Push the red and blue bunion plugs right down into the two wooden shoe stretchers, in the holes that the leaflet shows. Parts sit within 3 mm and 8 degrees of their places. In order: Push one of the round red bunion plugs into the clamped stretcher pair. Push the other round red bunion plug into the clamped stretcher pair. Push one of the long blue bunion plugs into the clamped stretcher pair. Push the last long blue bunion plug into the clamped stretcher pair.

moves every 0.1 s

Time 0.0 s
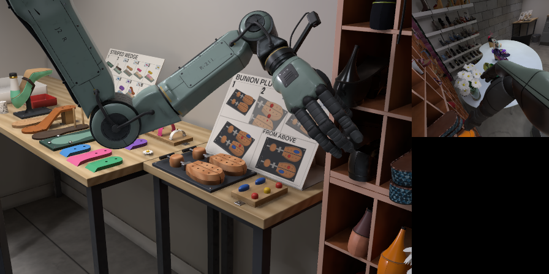C519 R570566463572569490481505402115t519487648i527625649m505626650r484626645e458570486

hold
Rm500498500
Ri497500500m500477498r500488501
Ri495500500m501448482r500451492
Ri493500499m502436455r502430465
Rm502453450r503440438
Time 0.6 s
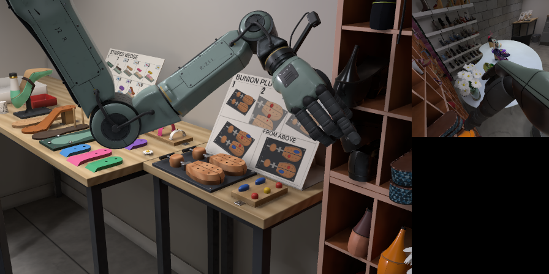C519 R570566463572569490481505402086t519487648i521622649m506563619r484563624e458570486

Rm502480464r504472445
hold
Rm500498492r500500491
Ri500501500m500499494
R497500503499498500500t500503501i500497500m500500496
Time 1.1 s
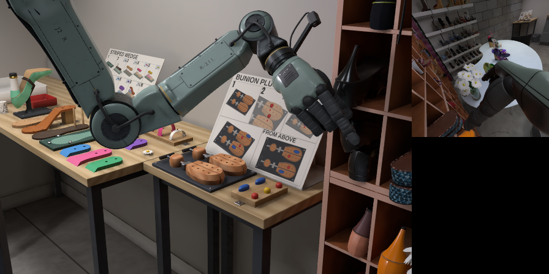C519 R570566463572569490482505402080t520487648i520621650m508552590r487548580e458570486

R493500508496496501500t500507501i500494500
R487501517492492503500t500510501i500491500
R481503525488487504500t500511500i500490500
R478506530484484505500t500510500i500490500
R478508533482481506500t500510500i500489498
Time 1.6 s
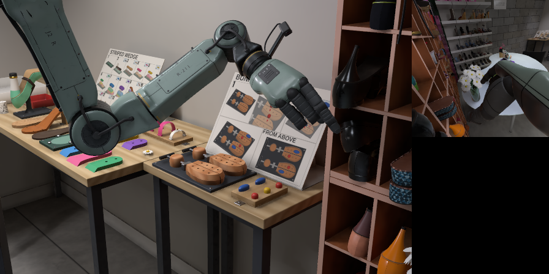C519 R561568476568572490504483402058t520502649i520606650m508553590r487548580e447574487

R480510533481479506500t500510500i500489492
R482512532480478506500t500510495i501490486
R484514531480478506500t500511488i501491483
R486515530480478507500t501510484i500497492
R488515529480478507500t501505489i501496494
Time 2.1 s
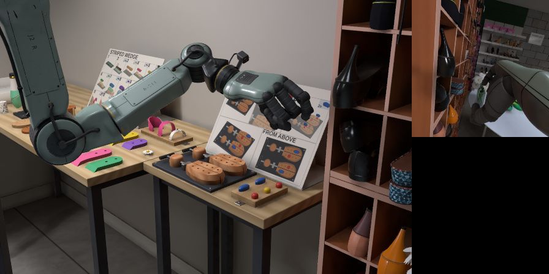C519 R552575493563577488546451425033t521519635i521591633m508553590r487548580e429578483

R489515528481478506500t502505491
R490517527481478506500t500502499i500498500r500500499
R491518526480478507500t501507497i501495498m500500497r500500497
R492518527480478507500t500502498i500499500m500500499r500500499
R493519527481478507500t500501499i500498498
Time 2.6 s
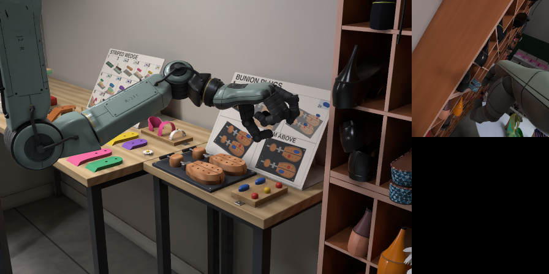C519 R546585508558579483575439473025t522525630i522586630m508553588r487548578e418578478

R493520526480477507500t500499499i500502501m500500502r500500502
R493520525480477507500r500500501
R494522525481478507500
R495523526481478507500i500501500
R495524526481478507500
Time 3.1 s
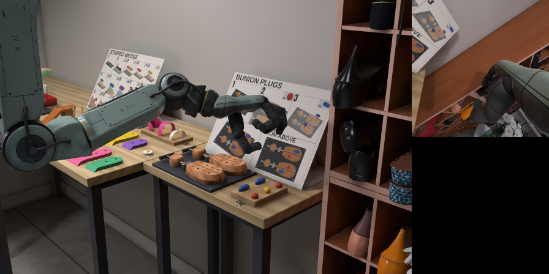C519 R543597522557579475582450529027t522524629i522588631m508553590r487548580e415578476

R495525526481478507500
R496526526481478507500
R496528527481478508500
R497531527481478508500
R497534527481479507500
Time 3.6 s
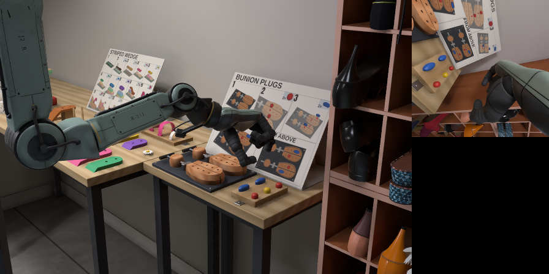C519 R540612536558575469565480574027t522524629i522588631m508553590r487548580e419578478

R498536526483480506500
R498538524485483506500
R499536518490489505500
R499530512
R499521506
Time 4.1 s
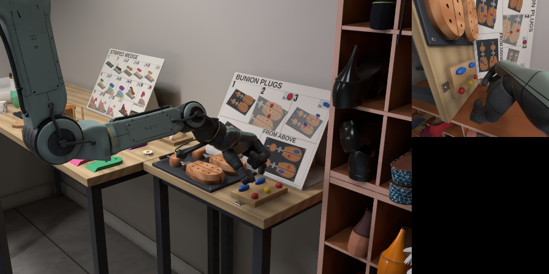C519 R540630546560573466548501587027t522524629i522588631m508553590r487548580e426578484

R500513502
R500508500
R500505499
R500503500
hold
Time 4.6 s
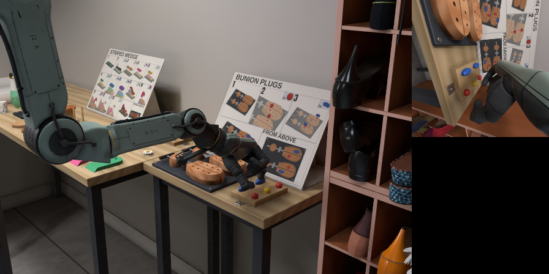C519 R540634546559573467548500587027t522524629i522588631m508553590r487548580e427578484

hold
R500501500t500501500i500499500
R500503499500499500500t500504500i500496500
R499506498t500505500i500495500
R498510498t500505500i500495500
R499512499i500495500
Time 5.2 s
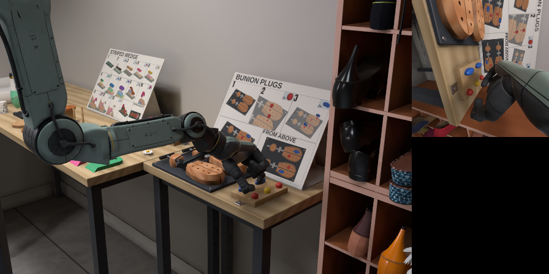C519 R539637545560573468548500588020t522529629i523583631m508553590r487548580e426578484

R500512499i500495500
R500511499t500502500i500495500
R500508500t500502500i500495500
R499506500t500503500i500495500
Rt500503500i501495500
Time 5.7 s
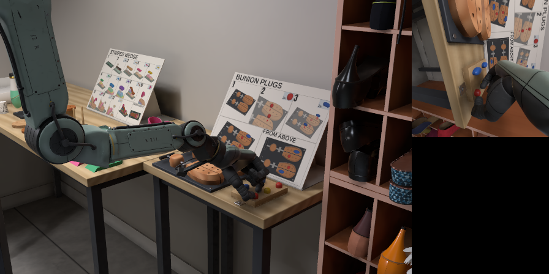C519 R539642545560573468548500588012t522533629i523576631m508553590r487548580e427578484

R500501500t500504500i501495500
Rt500504500i501495500
Rt500504500i500495500
Rt500503500i500495500
Rt500499499i500499499
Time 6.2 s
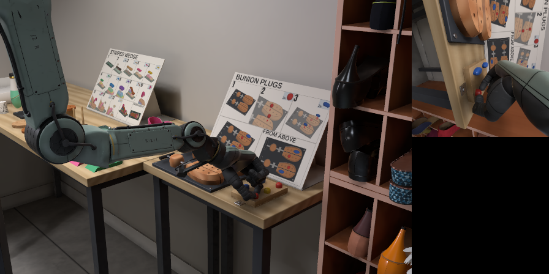C519 R539642545560573468548500588004t522537630i524569631m508553590r487548580e427578484

Rt500501498i500498498m500500498r500500499
Rm500499496r500500496
Rt500503499i500498499
Ri500497499m500500496r500500496
Rm500500496r500500497
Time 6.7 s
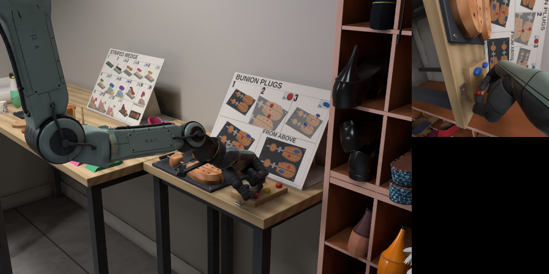C519 R539642545560573468548500588003t522537628i524569630m508552586r487548576e427578484

R500497500t501503499r500501497
R500493500m500500497
R500491500i501497499m500501497r500501498
R500490500
R498488501
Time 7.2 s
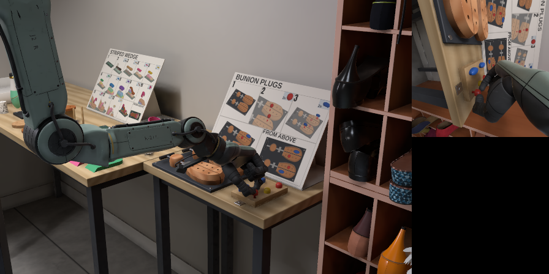C519 R539639545560573468548500588004t522538629i525568630m508553580r487550572e426578484

R496485505500499500500
R489482516500496500500
R481479527500493500500
R474481536500490500500
R470486542500488500500
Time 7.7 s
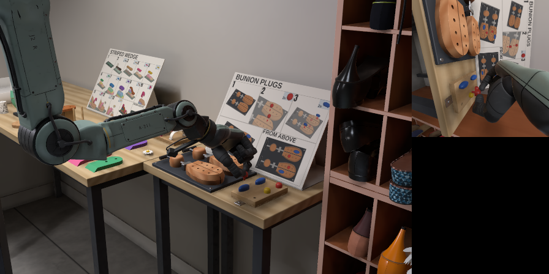C519 R531629556563573474538500592004t522538629i525568630m508553580r487550572e424578483

R468491545500487500500
R467495545500487500500
R469499543501489501500
R473503538501491501500
R480507529500494500500
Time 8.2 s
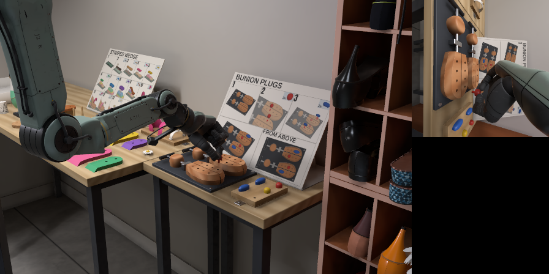C519 R514626580567573487518500598004t522538629i525568630m508553580r487550572e425578486

R487510519500497500500
R494509510501498501500
R498508503
R500506500
R500503499
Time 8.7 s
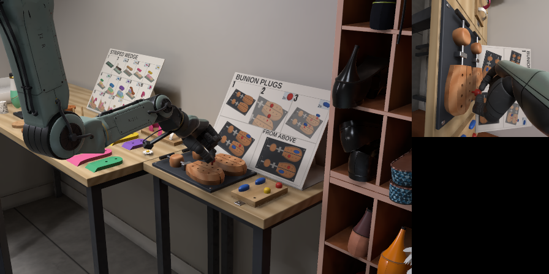C519 R511631585567573490515500599004t522538629i525568630m508553580r487550572e426578488

R500502500
hold
hold
hold
R500501500500500499500
R500502500501500497500
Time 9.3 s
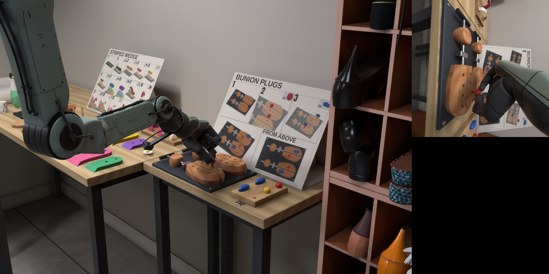C519 R511632585568573490515500599004t522538629i525568630m508553580r487550572e426578488

R500502500501500496500
R499502500
R499502500
R500503500
R501504500
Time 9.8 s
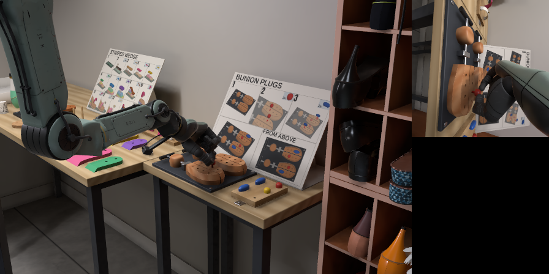C519 R511633585570571491515498599004t522538629i525568630m508553580r487550572e425578488

R500504500
R500505500
R500505500
R500504500
R500503500
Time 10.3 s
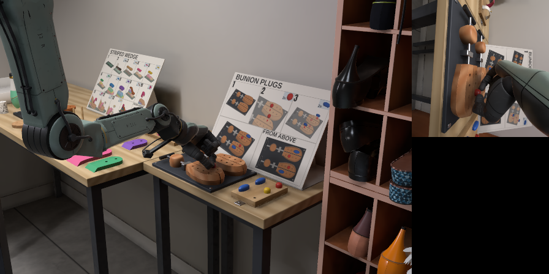C519 R511635585570571490515498599004t522538629i525568630m508553580r487550572e425578488

R500503500
hold
R500502500500500500500
hold
hold
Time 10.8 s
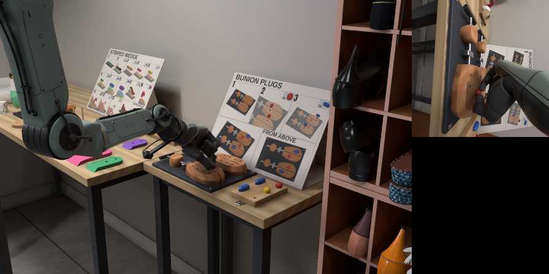C519 R511636586570571491515498599004t522538629i525568630m508553580r487550572e425578488

R500501500t500502500i500498500
R500500500t501500500i500500501
R500499499t500499500i500501500
R500498499
R500495500t500498500i500502500
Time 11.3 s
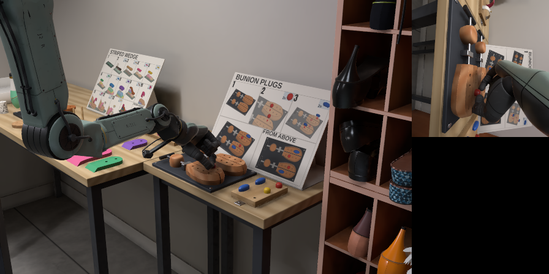C519 R511635585570571491515498599005t522537629i525569631m508553580r487550572e425578488

R500491500t500498500i500502500m500500501
R502489499t500496500i499508500m500499505r500499504
R506488497t500493500i498511500m500500506r500499506
R517488492500499500500i498510500m500500506r500499506
R529489486500498500500t500498500m500500504r500500504
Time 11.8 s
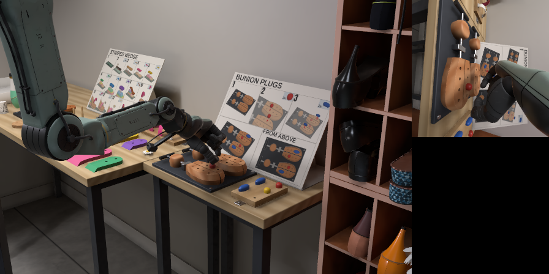C519 R516629583570571491514498599018t522529629i523581631m508553587r487548578e425578487

R539492481500496500500t500501500m500500503
R543495478499495500500t500502500m500500502
R545498478499495500500r500500501
R545500478499495499500
R546503477499494499500
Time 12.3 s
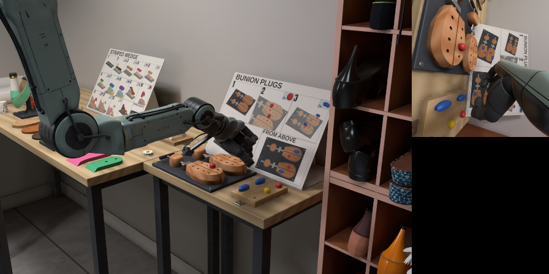C519 R540628571571570497504499600017t522531629i523582631m508553589r487549580e433577490

R545507477499494500500
R539512480500496500500
R531515484500497500500
R519516491
R509514496
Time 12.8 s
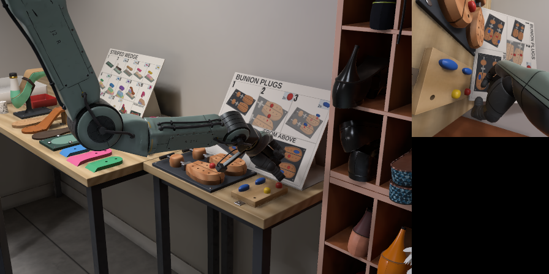C519 R557635563571571502498500600017t522531629i523582631m508553589r487549580e446574493

R502511499
R500506500
R499504500
R499503500
hold
